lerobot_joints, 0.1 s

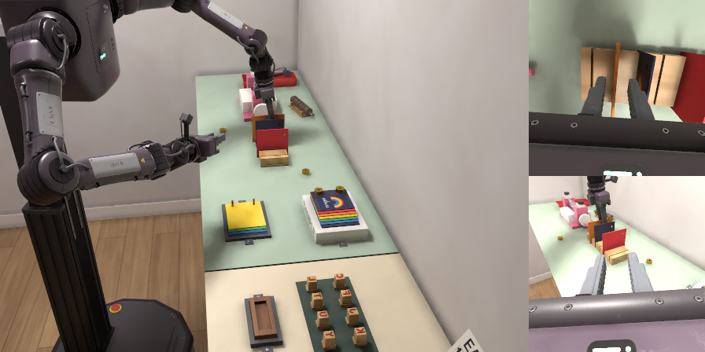R joints 16 49 -66 113 -1 6 25, 400 46 249, 41 89 -18, 91 -39 14, 28. L joints 83 56 -124 62 -43 10 -67, 538 501 121, 17 3 -99, 16 -99 0, 28. Torso joints 947. Base. Camera 620 -1291 913, -5 86 -51, 100 5 -2
{"right_j1.pos": 16.2, "right_j2.pos": 48.7, "right_j3.pos": -66.1, "right_j4.pos": 113.1, "right_j5.pos": -0.6, "right_j6.pos": 5.7, "right_j7.pos": 25.2, "right_grip.pos": 25, "left_j1.pos": 83.0, "left_j2.pos": 56.0, "left_j3.pos": -123.5, "left_j4.pos": 61.5, "left_j5.pos": -43.2, "left_j6.pos": 10.3, "left_j7.pos": -67.2, "left_grip.pos": 25, "t1.pos": 946.6, "forward.pos": 0.0, "left.pos": 0.0, "turn_left.pos": 0.0}

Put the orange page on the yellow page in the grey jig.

{"right_j1.pos": 16.1, "right_j2.pos": 48.8, "right_j3.pos": -66.1, "right_j4.pos": 113.2, "right_j5.pos": -0.6, "right_j6.pos": 5.8, "right_j7.pos": 25.1, "right_grip.pos": 25, "left_j1.pos": 81.3, "left_j2.pos": 55.1, "left_j3.pos": -123.3, "left_j4.pos": 60.3, "left_j5.pos": -41.8, "left_j6.pos": 10.4, "left_j7.pos": -66.9, "left_grip.pos": 25, "t1.pos": 946.7, "forward.pos": 0.1, "left.pos": 0.1, "turn_left.pos": 0.0}
